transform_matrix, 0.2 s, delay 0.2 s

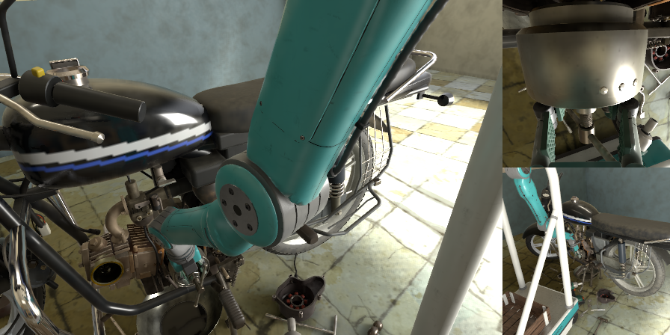R 819 -45 377, 18 -22 -96, -23 -96 17, 41. Camera 257 211 1039, 65 -57 -49, -68 -73 -5
matrix: 0.956 -0.233 0.178 0.819 -0.193 -0.957 -0.218 -0.045 0.221 0.174 -0.960 0.377; gripper: 0.041

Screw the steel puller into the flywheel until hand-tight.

matrix: 0.968 -0.219 0.120 0.821 -0.139 -0.873 -0.467 -0.044 0.207 0.436 -0.876 0.378
